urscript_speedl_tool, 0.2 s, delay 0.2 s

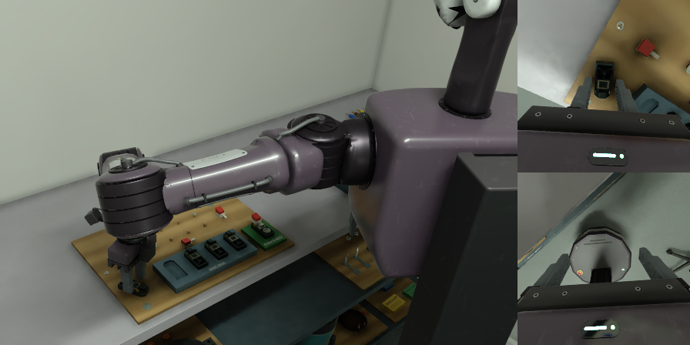R 366 846 1119, 0 100 0, 99 0 15, 110. L -194 851 888, 0 100 0, 37 0 93, 37. Base. Camera 888, 4 53 85, 100 -8 0

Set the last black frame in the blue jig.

speedl(in_tool([0.000, 0.000, 0.000, 0.00, 0.00, 0.00]), a=5) # right
rq_move(0) # right
speedl(in_tool([0.000, 0.000, 0.000, 0.00, 0.00, 0.00]), a=5) # left
rq_move(170) # left
set_base([0.000, 0.000, 0.00])
